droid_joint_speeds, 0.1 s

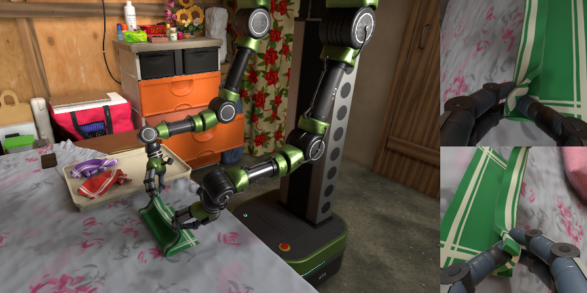R joints 7 16 72 25 -97 -42, 605 -131 559, 44 69 -57, 70 14 70, 0, tips 0 -7 145, 12 3 147, -12 3 146. L joints -1 13 77 24 -90 -23, 621 88 558, 57 -55 -60, -71 3 -70, 0, tips 0 8 143, 12 -5 146, -12 -4 146. Torso joints 399. Base. Camera 947 809 1192, -51 -75 -41, -82 57 0

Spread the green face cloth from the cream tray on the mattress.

[0.02, -0.14, 0.02, -0.01, 0.10, -0.07, 1.00, 0.000, 0.000, 0.000, 0.000, 0.000, 0.000, 0.000, 0.000, 0.000, 0.03, -0.12, -0.02, 0.05, 0.07, -0.06, 1.00, 0.000, 0.000, 0.000, 0.000, 0.000, 0.000, 0.000, 0.000, 0.000, 0.000, 0.000, 0.000, 0.00]
